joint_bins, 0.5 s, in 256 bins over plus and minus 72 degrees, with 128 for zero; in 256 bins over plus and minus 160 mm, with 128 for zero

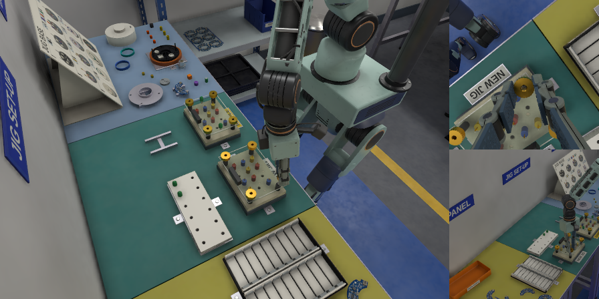R joints 5 29 36 118 -13 44 -117, 367 201 109, -15 7 -99, 42 91 0, 26. Torso joints 353. Base. Camera 724 527 756, -32 -56 -77, -87 49 0

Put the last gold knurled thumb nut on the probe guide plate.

125 131 121 130 129 120 133 0 128 128 128 128
